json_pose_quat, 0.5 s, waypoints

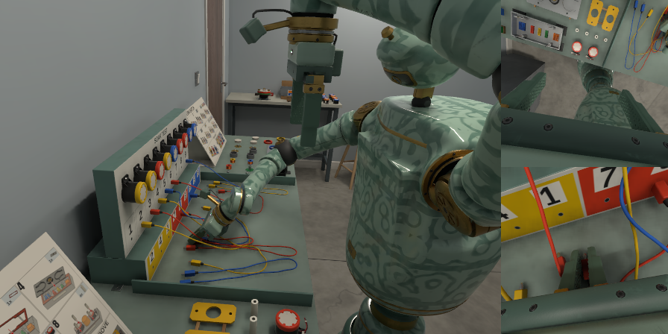R 590 -163 17, 70 -10 -71, -14 -99 1, 12. L 348 220 491, 0 0 -100, 0 -100 0, 110. Base. Camera 431 711 620, -1 -93 -38, -100 0 4
{"right": {"position": [0.590, -0.163, 0.017], "rotation": [0.029, 0.922, -0.062, 0.381], "gripper": 0.012}, "left": {"position": [0.348, 0.220, 0.491], "rotation": [0.001, 1.000, 0.002, 0.000], "gripper": 0.110}, "base": [0.000, 0.000, 0.000]}

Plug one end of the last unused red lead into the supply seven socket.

{"right": {"position": [0.610, -0.163, 0.018], "gripper": 0.022}}
